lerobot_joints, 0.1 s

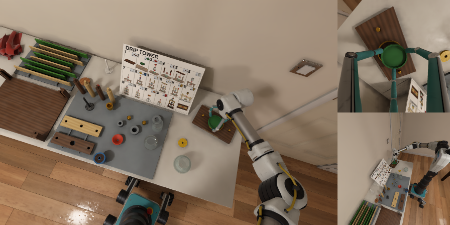R joints 69 25 -88 68 75 -76 -76, 673 -169 59, -1 1 -100, -50 86 2, 76, tips 0 -42 199, 39 23 199, -39 23 199. Torso joints 448. Base. Camera 219 24 1001, 38 7 -92, 41 -91 10
{"j1.pos": 68.8, "j2.pos": 25.4, "j3.pos": -87.7, "j4.pos": 67.9, "j5.pos": 75.0, "j6.pos": -76.3, "j7.pos": -76.2, "grip.pos": 43, "thumb_x.pos": 0.0, "thumb_y.pos": -42.5, "thumb_z.pos": 198.6, "index_x.pos": 38.7, "index_y.pos": 23.1, "index_z.pos": 199.3, "middle_x.pos": -38.8, "middle_y.pos": 22.7, "middle_z.pos": 199.3, "t1.pos": 447.8, "forward.pos": 0.0, "left.pos": 0.0, "turn_left.pos": 0.0}

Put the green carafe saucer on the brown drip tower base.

{"j1.pos": 68.7, "j2.pos": 24.4, "j3.pos": -87.7, "j4.pos": 64.6, "j5.pos": 74.9, "j6.pos": -75.4, "j7.pos": -78.3, "grip.pos": 35, "thumb_x.pos": 0.0, "thumb_y.pos": -30.2, "thumb_z.pos": 197.5, "index_x.pos": 19.9, "index_y.pos": 13.7, "index_z.pos": 196.3, "middle_x.pos": -21.5, "middle_y.pos": 12.7, "middle_z.pos": 196.7, "t1.pos": 447.8, "forward.pos": 0.1, "left.pos": 0.0, "turn_left.pos": 0.0}
